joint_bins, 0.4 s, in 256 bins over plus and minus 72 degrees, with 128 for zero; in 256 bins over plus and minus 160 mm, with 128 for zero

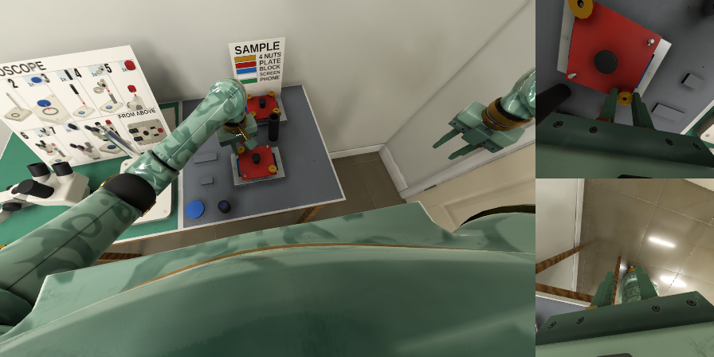R joints -21 59 36 108 109 -126 103, 301 -553 139, 1 0 -100, -87 -49 -1, 37. L joints 50 4 -56 81 85 -131 113, 461 11 61, -1 0 -100, -17 99 0, 25. Torso joints 344. Base. Camera 121 -12 574, 39 -8 -92, -19 -98 0

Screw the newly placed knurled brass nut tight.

128 128 128 128 128 128 128 85 131 130 124 128 130 132 42 1 128 128 128 128
